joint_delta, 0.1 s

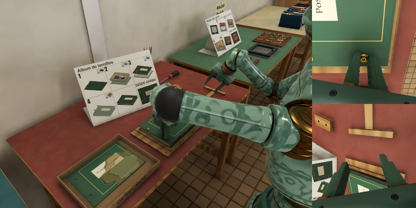R joints 41 20 -26 121 78 -140 -9, 524 -174 954, 51 8 -85, -84 -16 -52, 54. L joints 111 31 -125 89 122 -72 148, 532 198 879, 0 0 -100, -97 23 0, 14. Torso joints 299. Base. Camera 61 764 1554, 55 -61 -57, -75 -66 -3

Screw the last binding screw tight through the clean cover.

L494498499497496504500486 B500500500
